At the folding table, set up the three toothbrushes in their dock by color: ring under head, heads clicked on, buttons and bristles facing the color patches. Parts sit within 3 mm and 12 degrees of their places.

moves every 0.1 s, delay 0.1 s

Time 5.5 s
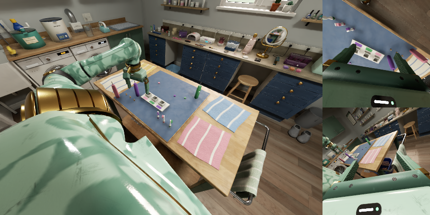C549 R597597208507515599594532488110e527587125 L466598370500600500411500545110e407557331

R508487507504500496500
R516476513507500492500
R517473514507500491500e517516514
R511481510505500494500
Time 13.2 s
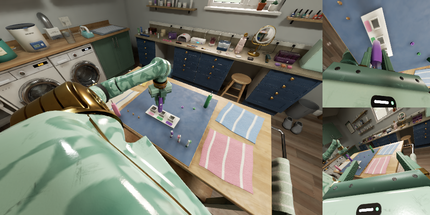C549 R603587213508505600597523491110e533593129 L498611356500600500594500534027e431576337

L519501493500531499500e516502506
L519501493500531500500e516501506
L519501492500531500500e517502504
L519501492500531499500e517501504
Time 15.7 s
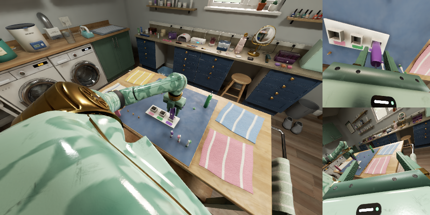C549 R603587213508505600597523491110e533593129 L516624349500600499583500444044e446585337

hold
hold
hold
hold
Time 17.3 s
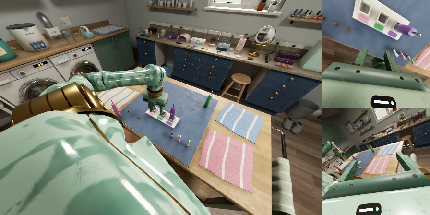C549 R603587213508505600597522491110e533593129 L490609340500600500593500464047e420564338

L466492512500489500500e472507474
L456492516500486501500e471523463
L449492520500484501500e473522460
L447492521500484501500
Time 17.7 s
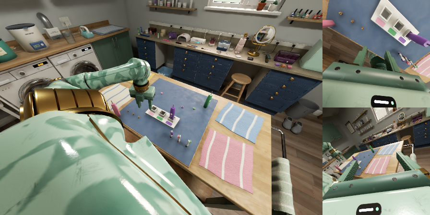C549 R603587213508505600597523491110e533593129 L475606346501600500598499480050e407563328

L447493521500484501500
L448493520500484501500
L447495519500484502500
L446497518500483502500
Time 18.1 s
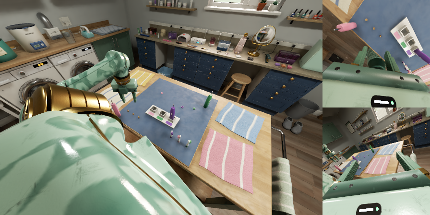C549 R603587213508505600597523491110e533593129 L453603355501600500600499503050e398568313

L449500515501485501500e493509477
L454504511501488501500e497513479
L462507506500492501500e500513483
L471508503e500509487
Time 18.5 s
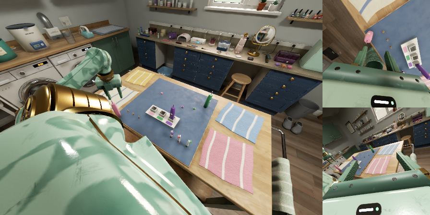C549 R603587213508505600597523491110e533593129 L433603361500600501598500522050e395571304

L481507501e499505490
L491504500
hold
hold
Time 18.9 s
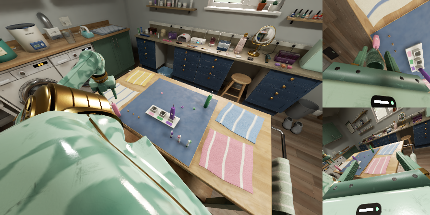C549 R603587213508505600597523491110e533593129 L426605361500600500597500524050e395573300

L500502500
L500511500e502506497
L499522500e504510494
L499531500
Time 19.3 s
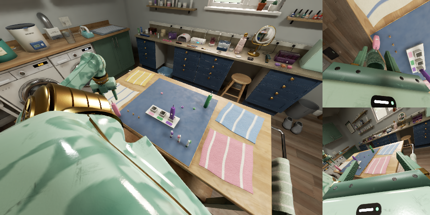C549 R603587213508505600597523491110e533593129 L426608361500600500597500524050e395574299

L500535499
L501534499
L501528500
L501520500
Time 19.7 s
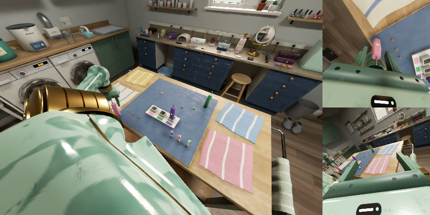C549 R603588213508505600597523491110e533593129 L426622361500600500597500524050e400583296

L500513500e510514496
L500507499
hold
hold
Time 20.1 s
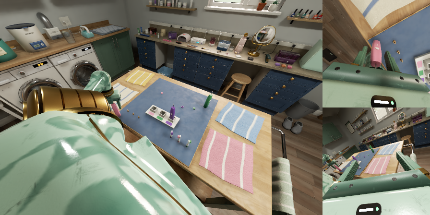C549 R603587213508505600597523491110e533593129 L426627361500600500597500524050e404589294

L500500500500500500460
L500500500500500500460
L500500500500500499462
hold
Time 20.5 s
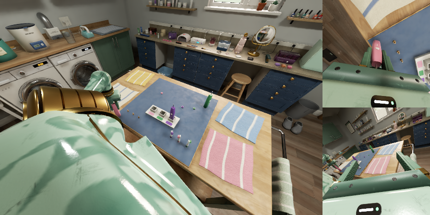C549 R603587213508505600597523491110e533593129 L426627361500600500597500524027e404589294

L500499500500500500500
hold
hold
hold
hold
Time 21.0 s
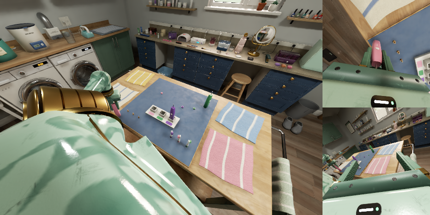C549 R603587213508505600597523491110e533593129 L426627361500600500597500524027e404589294

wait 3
L500499500
hold
hold
L506492500500492500500
L512485500500484500500
L519484501500477500500
L524486501500472500500
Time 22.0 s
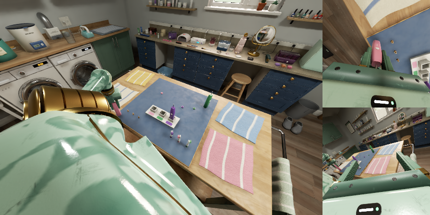C549 R603587213508505600597523491110e533593129 L428625361500600500595500531027e402586295

L526487501500469500500e493481518
L526488502500469500500e496482520
L527490502500469500500e498482522
L527490503500469500500e499481523
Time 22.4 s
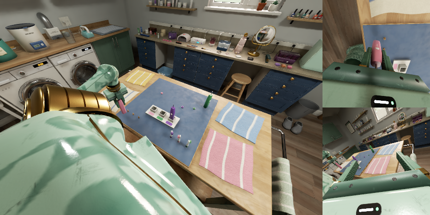C549 R603587213508505600597523491110e533593129 L439619362500600500572500570027e399578302

L527491503500469500500e501481524
L528492503500468500500e503481525
L528494503500468500500
L528494504500469500500
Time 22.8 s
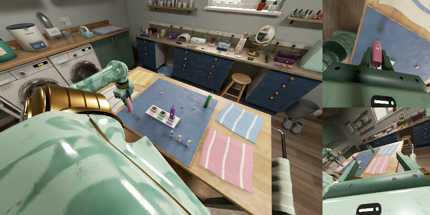C549 R603587213508505600597523491110e533593129 L451616363499600500534500594027e399570313

L528495505500469500500
L528496505501469500500
L528497506501469500500
L528497506501469499500
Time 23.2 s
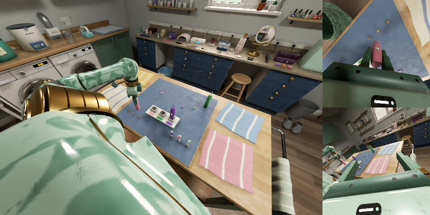C549 R603587213508505600597523491110e533593129 L463614364499600500489500599027e403561324

L528498506500468499500
L528498506500469500500
L528498507501469500500
L527498507501470499500
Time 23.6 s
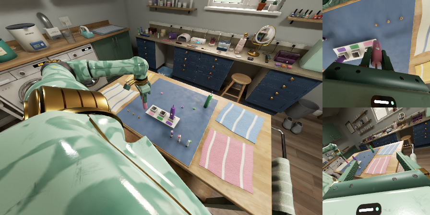C549 R603587213508505600597523491110e533593129 L475614366499600500447500585027e410547336

L525500507501473499500
L522501506500479499500
L515501504500489499500
hold
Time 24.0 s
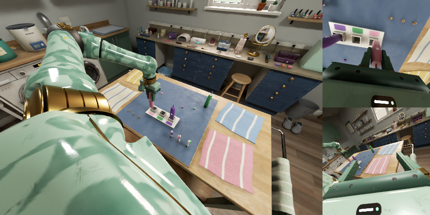C549 R603587213508505600597523491110e533593129 L485614369499600500419500559027e425527346

hold
L500499500500500500500
hold
hold
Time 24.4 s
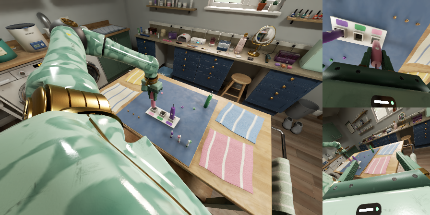C549 R603587213508505600597522491110e533593129 L487614369500600500417500556027e427525347

L501501498501500499500
L501503496501501499500
L501506496501501499500
L500508498
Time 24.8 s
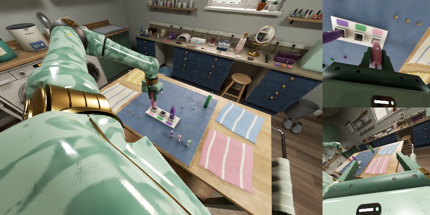C549 R603587213508505600597523491110e533593129 L487615368501600501418500557027e427525347

L500511499
L499513500
L500513500
L500512500
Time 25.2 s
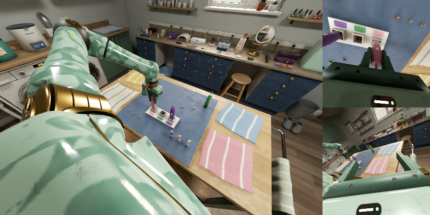C549 R603587213508505600597523491110e533593129 L487619368501600501418500557027e429526347

L500509500
L500505500500500500517
L500502500
hold
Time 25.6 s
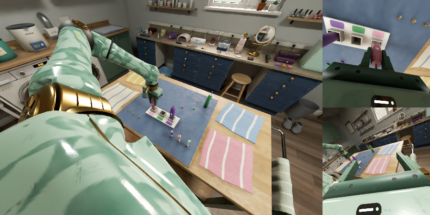C549 R603587213508505600597523491110e533593129 L487624368501600501418500557027e431526349

hold
hold
hold
hold
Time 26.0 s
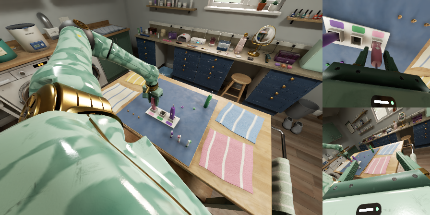C549 R603587213508505600597523491110e533593129 L487624368501600501418500557044e432526349

L500489499
L500478499e486500494
L500467499e480501491
L500460500e481503491
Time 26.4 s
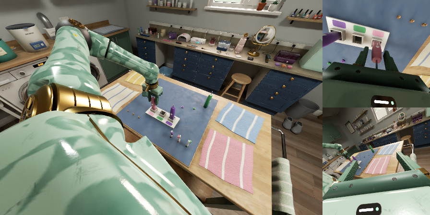C549 R603587213508505600597523491110e533593129 L487620368501600501418500557044e429526347

L500455500e483501491
L500455500
L500460499
L500465500
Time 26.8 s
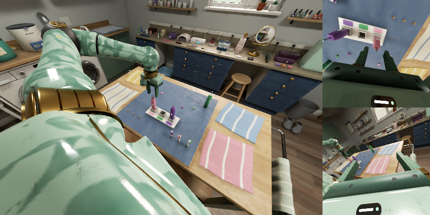C549 R603587213508505600597523491110e533593129 L487602368501600501418500557044e421527344

L500473500
L500480500
L500489500
hold
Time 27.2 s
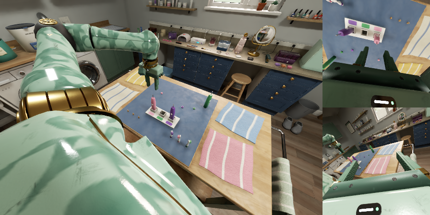C549 R603587213508505600597523491110e533593129 L487591368501600501418500557044e419525342

hold
hold
hold
L499499500
L498500502500499499500
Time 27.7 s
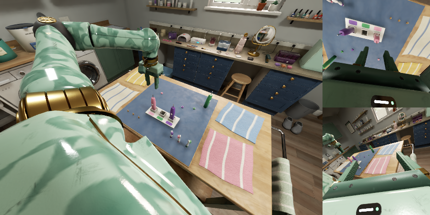C549 R603587213508505600597523491110e533593129 L487589368501600501418500557044e420524342

L498501504500498498500
L497502506500498497500
L497503507501498497500e493513497
L497505508501498496500e494515497
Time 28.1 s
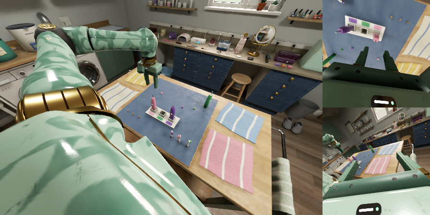C549 R603587213508505600597523491110e533593129 L486590370504600501417503555044e418528342

L499507508500497495500e495517496
L502509508500498495500e496521498
Re500501500 L507510508500499494500e499524500
L513511507500500494500e502528501
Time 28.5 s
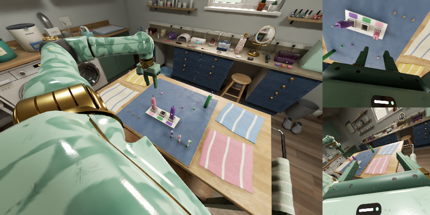C549 R603587213508505600597523491110e533593129 L486593373511599502415508552044e416535341

L520510506501501493500e507526503
L525511504501503494500e514526506
L531508503501505494500e517523507
L538505501502507494500e525523510
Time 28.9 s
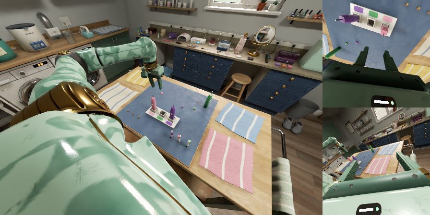C549 R603587213508505600597522491110e533593129 L495597376520598502418516555044e418546342

L543501500503508495500e528519511
L546497499505510496500e531513512
L547493499506510496500e533507512
L547488499507511497500e535502512
